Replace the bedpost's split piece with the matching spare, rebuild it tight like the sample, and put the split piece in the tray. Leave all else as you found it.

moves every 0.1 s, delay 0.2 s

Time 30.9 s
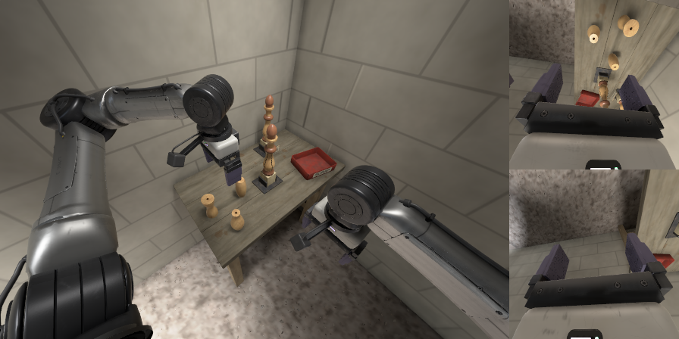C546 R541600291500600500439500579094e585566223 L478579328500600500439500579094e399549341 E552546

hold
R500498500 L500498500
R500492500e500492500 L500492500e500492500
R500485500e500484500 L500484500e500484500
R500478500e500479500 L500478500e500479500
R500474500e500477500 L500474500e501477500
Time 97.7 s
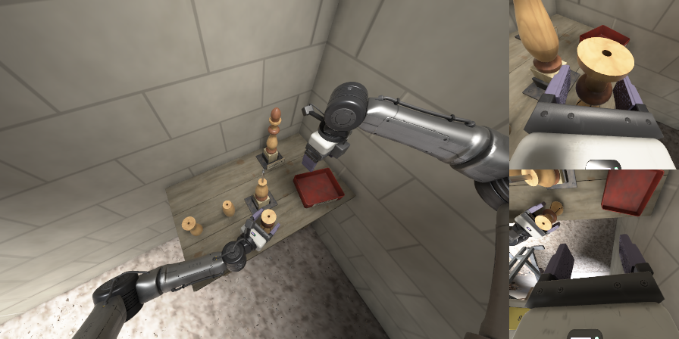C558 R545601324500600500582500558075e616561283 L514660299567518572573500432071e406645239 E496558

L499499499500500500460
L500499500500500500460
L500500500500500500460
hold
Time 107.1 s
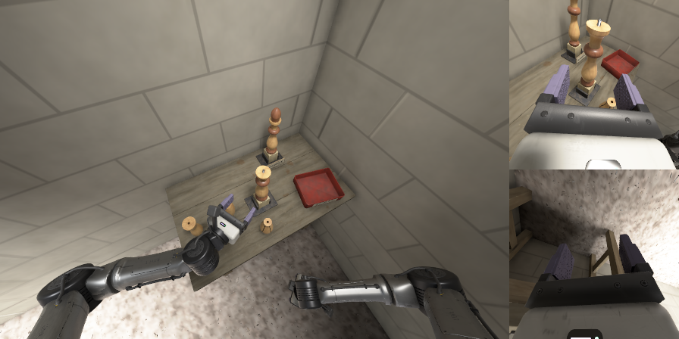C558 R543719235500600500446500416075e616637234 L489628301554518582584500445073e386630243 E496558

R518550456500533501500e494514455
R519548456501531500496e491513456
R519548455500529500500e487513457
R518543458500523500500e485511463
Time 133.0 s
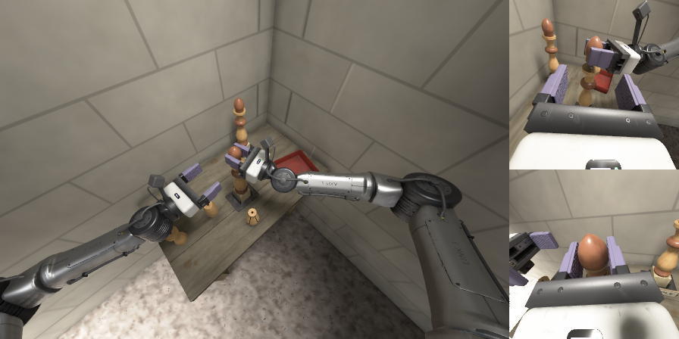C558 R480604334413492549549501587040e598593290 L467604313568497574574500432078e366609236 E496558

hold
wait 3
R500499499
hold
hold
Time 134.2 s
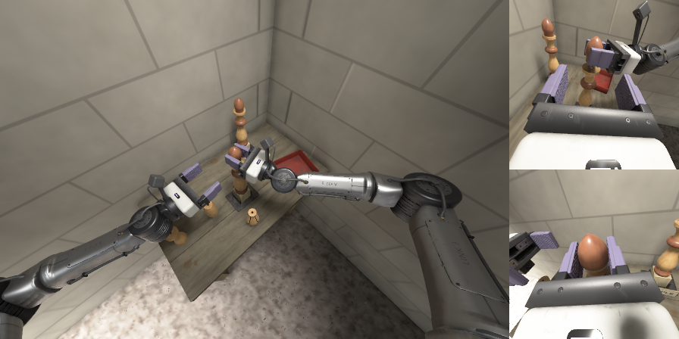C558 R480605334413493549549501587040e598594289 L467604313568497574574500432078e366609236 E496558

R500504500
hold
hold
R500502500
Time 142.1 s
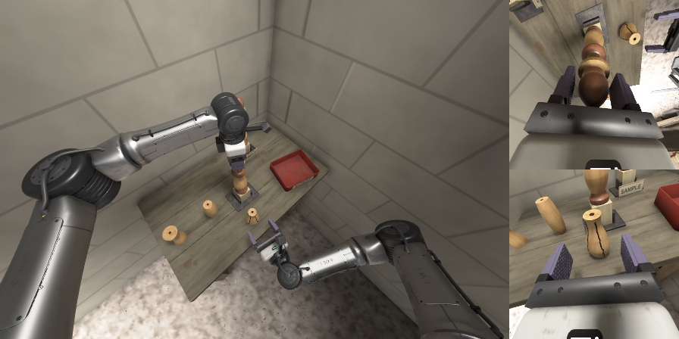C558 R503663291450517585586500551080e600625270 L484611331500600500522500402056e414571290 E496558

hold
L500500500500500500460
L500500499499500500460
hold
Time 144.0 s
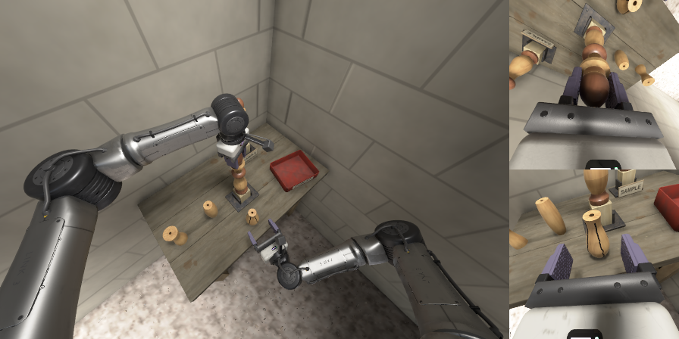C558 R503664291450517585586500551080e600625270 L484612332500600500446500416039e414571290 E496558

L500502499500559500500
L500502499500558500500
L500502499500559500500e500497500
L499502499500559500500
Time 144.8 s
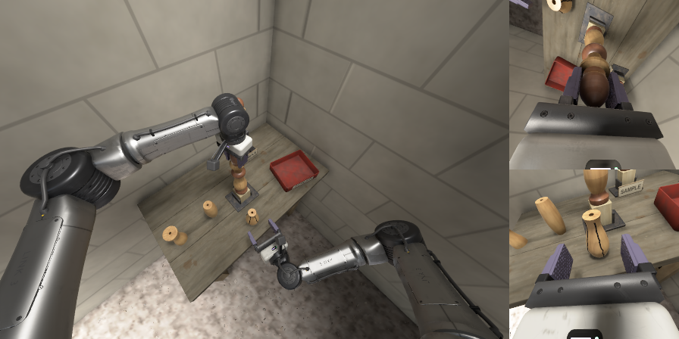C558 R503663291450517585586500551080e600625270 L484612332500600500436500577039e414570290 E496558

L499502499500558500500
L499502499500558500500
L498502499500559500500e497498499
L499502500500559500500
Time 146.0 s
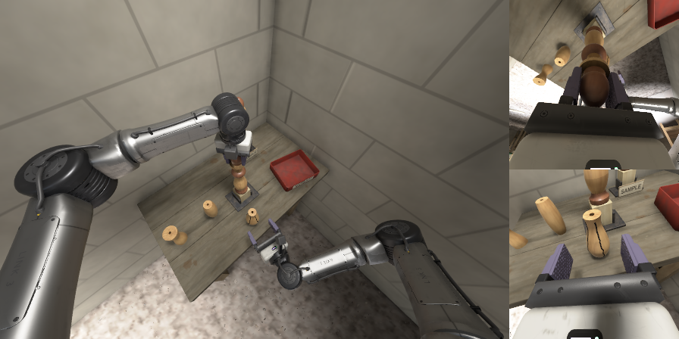C558 R503663291450517585586500551080e600625270 L484611331500600500597500476039e414568290 E496558

hold
hold
L500502500500499500512
hold
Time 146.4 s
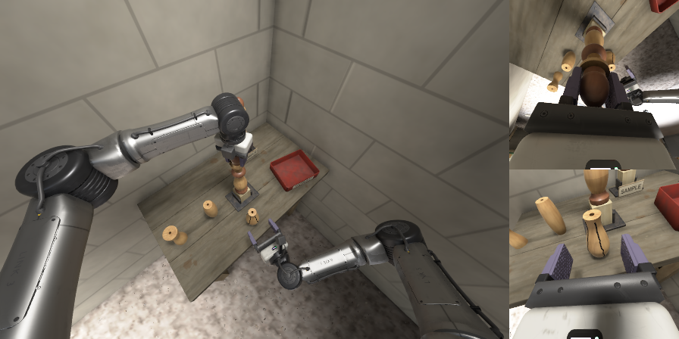C558 R503663291450517585586500551080e600625270 L484611331500600500594500465039e414568290 E496558

hold
hold
hold
hold
L500499500500496500500
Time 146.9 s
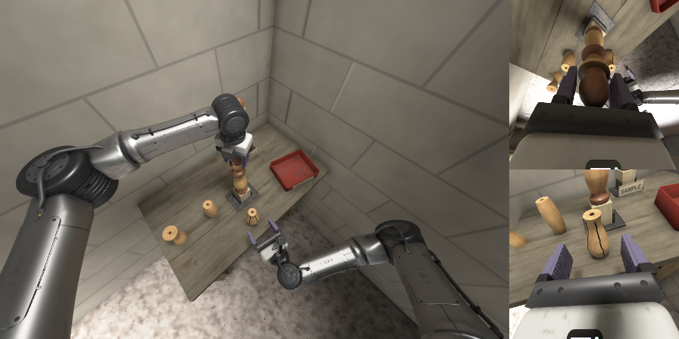C558 R503663291450517585586500551080e600625270 L484612331500600500594500465051e414569290 E496558

L500499500500476500500
L500500500500455500500e500498500
L500500500500445500500
L500500500500442500500
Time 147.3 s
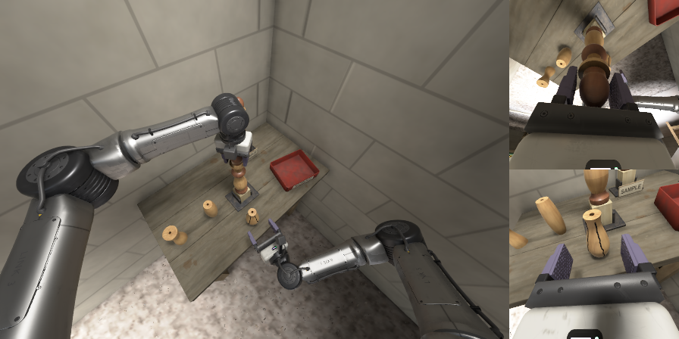C558 R503663291450517585586500551080e600625270 L484612331500600500600500499051e414569290 E496558

L500500500500442500500
L500500500500443500500e500500500
L500500500500442500500
L500500500500442500500e500500500
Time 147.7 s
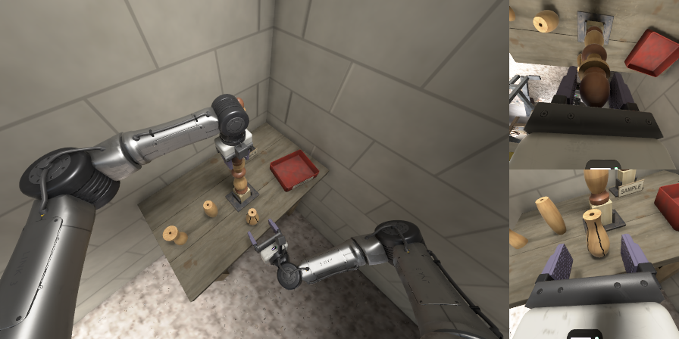C558 R503663291450517585586500551080e600625270 L484612331500600500573500568051e414570290 E496558

L500500500499443500500
L500500500500443500500e500500500
L500500500500443500500
L500499500500442500500e500500500
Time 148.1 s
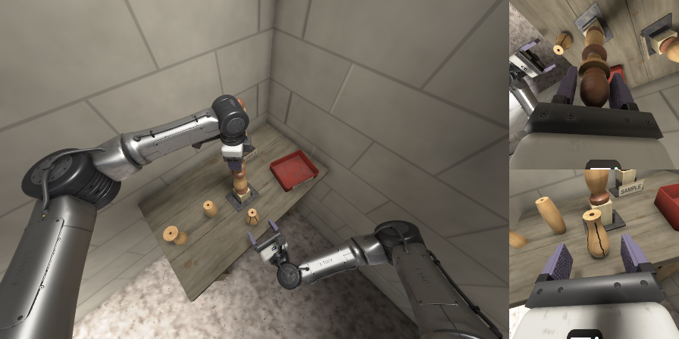C558 R503664291450517585586500551080e600625270 L484613331500600500484500599051e414571290 E496558

L500500500500442500500
L500500500500443500500e500500500
L500500500500443500500
L500500500500442500500e501499501
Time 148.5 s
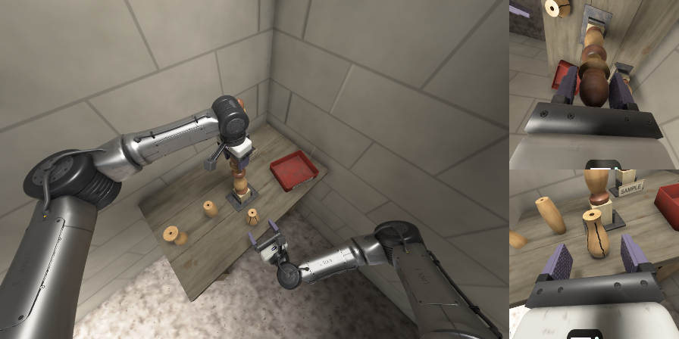C558 R503664291450517585586500551080e600625270 L484613331500600500421500561051e414571290 E496558

L500500500499442500500
L500499500500443500500
L500499500500443500500
L500501500500443500500e500499500
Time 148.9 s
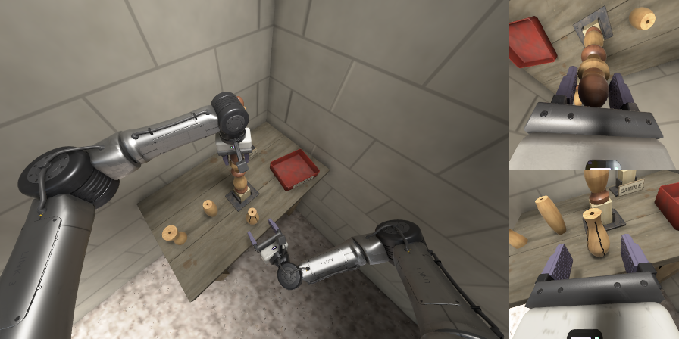C558 R503662291450517585586500551080e600625270 L484610332500600500402500479051e414569290 E496558

L500500500500442500500
L500500500500442500500
L500501500500443500500
L500500500500447500460
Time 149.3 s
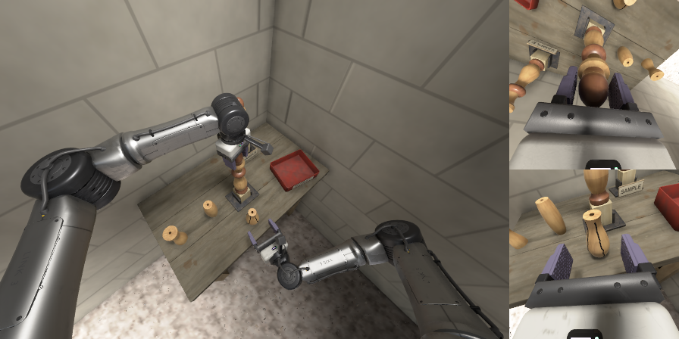C558 R503663291450517585586500551080e600625270 L484612331500600500453500412051e414570290 E496558

L500500500500466500460e500499500
L500500500500488500460
hold
L500500500500500500460
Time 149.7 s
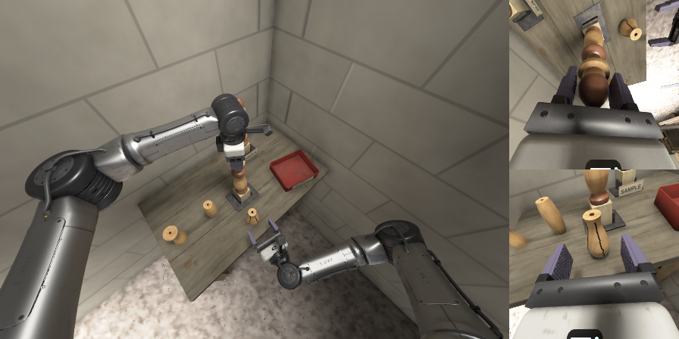C558 R503663291450517585586500551080e600625270 L484612332500600500513500401048e414571290 E496558

L500500499500500500460
L500500500500504500500
L500500500500525500500
L500500500500547500500
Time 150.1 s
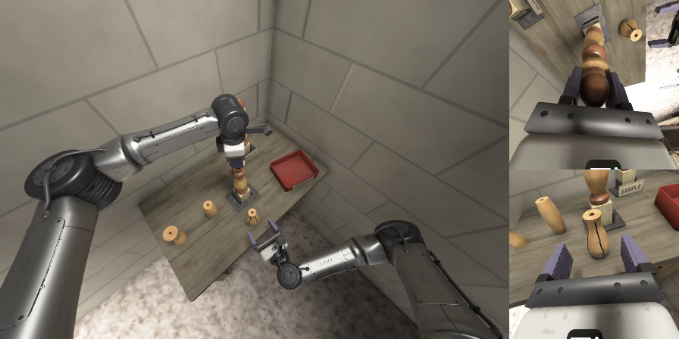C558 R503663291450517585586500551080e600625270 L484612332500600500511500401039e414571290 E496558

L500500499500556500500
L500500499500558500500e499495500
L500500499500559500500
L500500499500559500500
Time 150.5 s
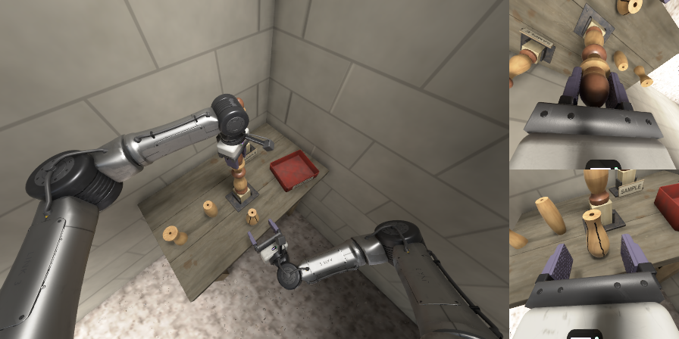C558 R503663291450517585586500551080e600625270 L484612332500600500438500421039e414570290 E496558

L500500499500558500500
L500500499500559500500e500497500
L500500499500559499500
L500500499500558499500
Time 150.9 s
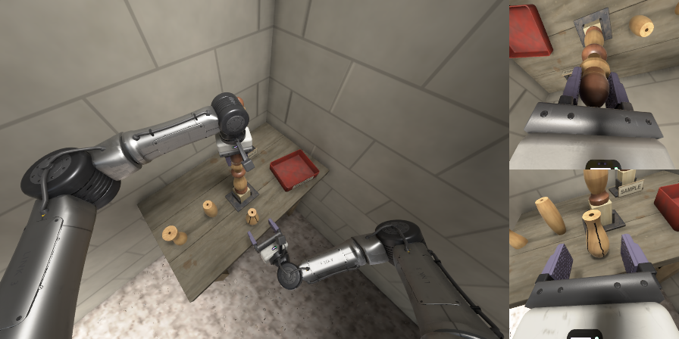C558 R503663291450517585586500551080e600625270 L484612332500600500400500498039e414570290 E496558

L499500499500558499500
L499500499500559499500e499498500
L499500499500559500500
L499500499500559500500
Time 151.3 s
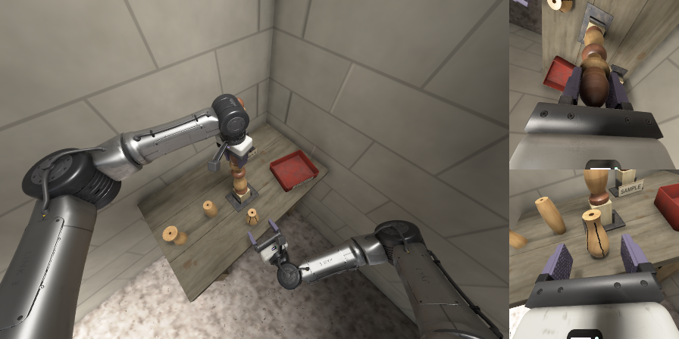C558 R503663291450517585586500551080e600625270 L484612332500600500435500576039e414570290 E496558

L499500499500559500500
L499500499500558500500e499497500
L499500499500558500500
L499500499500559500500
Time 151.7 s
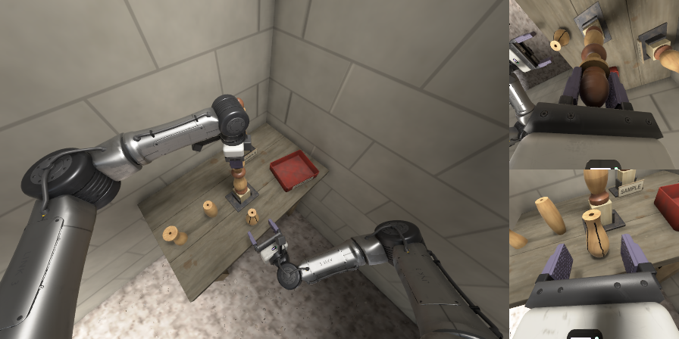C558 R503663291450517585586500551080e600625270 L484612332500600500506500600039e414570290 E496558

L499500500500558500500
L499500500500558500500e498498499
L499500500500559500500
L499500500500559500500
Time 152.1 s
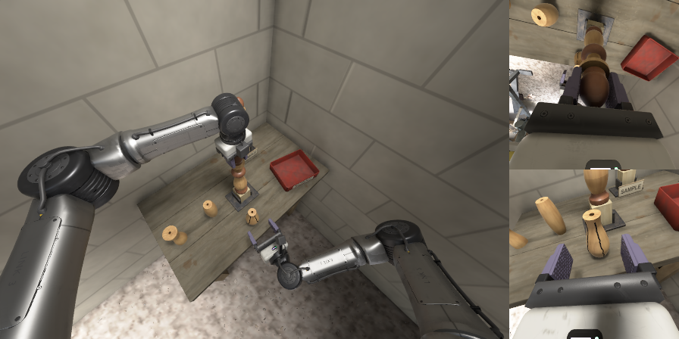C558 R503663291450517585586500551080e600625270 L484612332500600500587500550039e414569290 E496558

L499500500500559500500
L499500500500555500500e499496500
L499500500500534500500
L499500500500512500500
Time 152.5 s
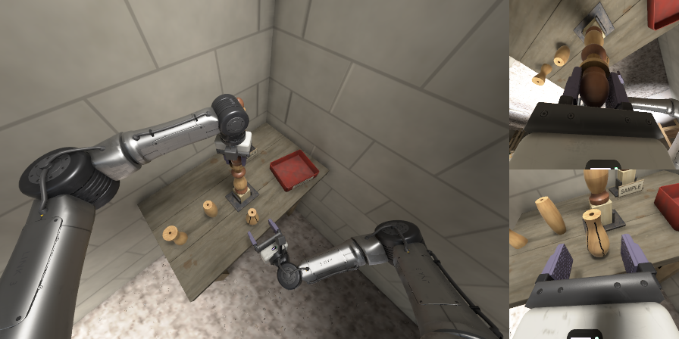C558 R503663291450517585586500551080e600625270 L484612332500600500594500467039e414568290 E496558

hold
hold
L500500500500500500512
hold
hold
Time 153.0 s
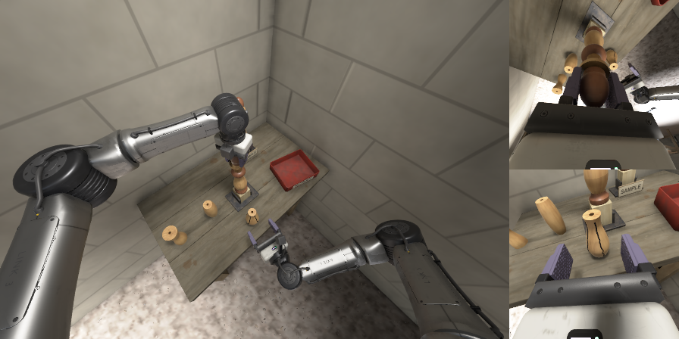C558 R503663291450517585586500551080e600625270 L484611332500600500590500457039e414568290 E496558

hold
L500500500
hold
L500500500500487500500
L500500500500463500500
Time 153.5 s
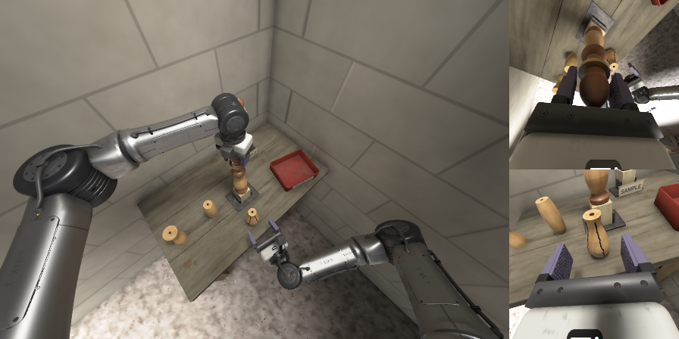C558 R503663291450517585586500551080e600625270 L484611332500600500590500457051e414568290 E496558

L500500500500447500500
L500500500500442500500
L500500500500442500500e500499500
L500500500499442500500
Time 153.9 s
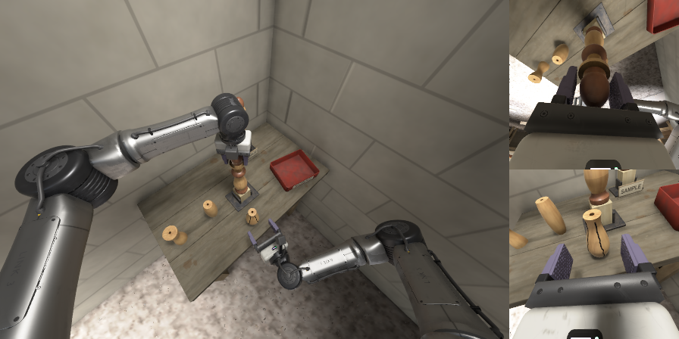C558 R503663291450517585586500551080e600625270 L484611332500600500599500513051e414569290 E496558

L500500500499441500500
L500501500500441500500e500501500
L500500499500441500500
L500500500500442500500
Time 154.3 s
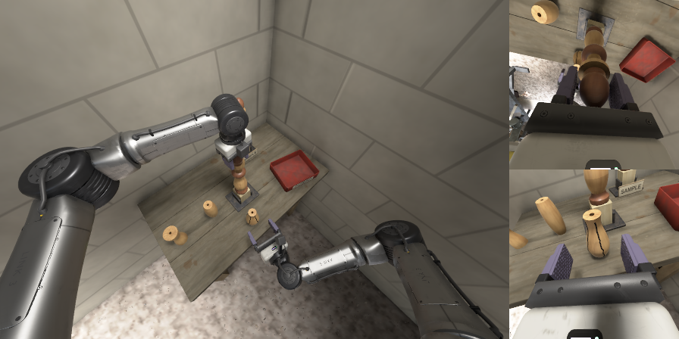C558 R503663291450517585586500551080e600625270 L484612332501600500553500585051e414570290 E496558

L500500500499442500500e500500500
L500499500499441500500
L500499500500441501500
L500500500500442501500e502500501
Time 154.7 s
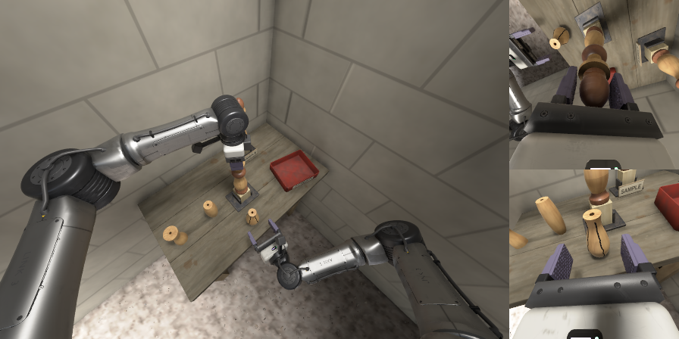C558 R503664291450517585586500551080e600625270 L484612331501600500468501595051e414570290 E496558

L500500500500442500500
L500500500500441500500
L500500500500442500500e500499500
L500500500500442500500
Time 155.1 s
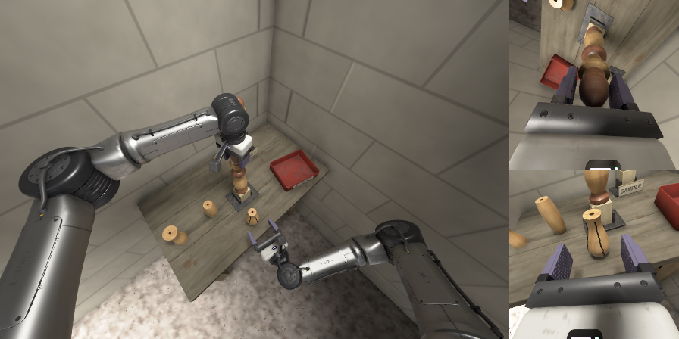C558 R503663291450517585586500551080e600625270 L484611331500600500411500546051e414570290 E496558

L500500500500441500500
L500501500500441500500
L500500500500442500500e500500500
L500500500500442500500
